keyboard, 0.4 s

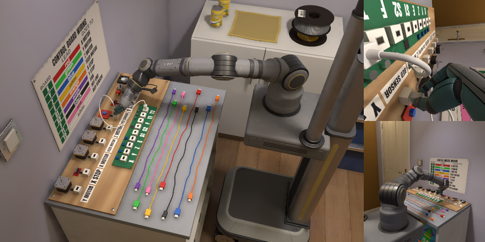R -260 1053 1021, -62 78 9, -26 -9 -96, 2, tips 12 30 105, 13 51 106, 6 37 53. Base. Camera 1960, 0 74 68, 100 0 0

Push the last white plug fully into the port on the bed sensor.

> a1 z4 thumb -1 -6 1 index -1 7 1
